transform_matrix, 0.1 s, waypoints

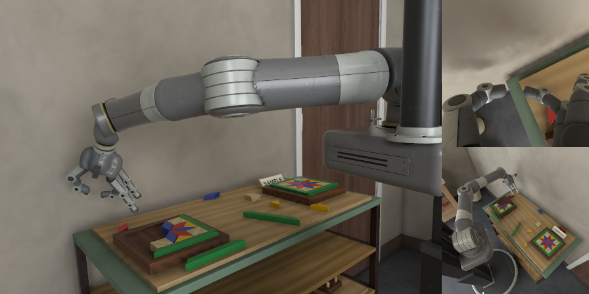R 623 616 919, 51 19 -84, -21 -92 -34, 31, tips 0 -29 158, 30 121 161, 0 25 159, -30 122 159. Base. Camera -400 635 1182, 91 -39 -14, -40 -92 -5
matrix: 0.833 -0.209 0.512 0.623 -0.347 -0.918 0.190 0.616 0.430 -0.336 -0.838 0.919; gripper: 0.031; thumb: 0.000 -0.029 0.158; index: 0.030 0.121 0.161; middle: 0.000 0.025 0.159; ring: -0.030 0.122 0.159
base: 0.000 0.000 0.000

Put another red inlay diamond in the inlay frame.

matrix: 0.918 0.105 0.381 0.608 -0.023 -0.948 0.316 0.607 0.395 -0.299 -0.869 0.914; gripper: 0.030; thumb: 0.000 -0.028 0.157; index: 0.030 0.126 0.156; middle: 0.000 0.026 0.160; ring: -0.030 0.124 0.157
